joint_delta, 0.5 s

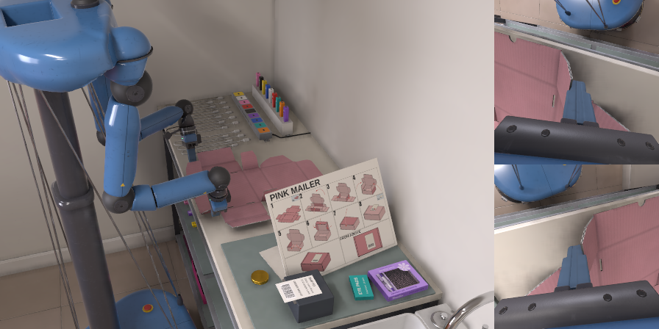R joints 5 -20 114 24 -93 4, 324 -147 44, 6 40 -92, 12 91 40, 0. L joints 12 -8 104 23 -104 -16, 369 192 45, -5 -40 -92, 12 91 -40, 0. Torso joints 830. Base. Camera -220 -1601 1238, 35 76 -54, 90 -43 -2

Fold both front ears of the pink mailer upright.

R253549498379498744501 L294477556404540689500 B500500500
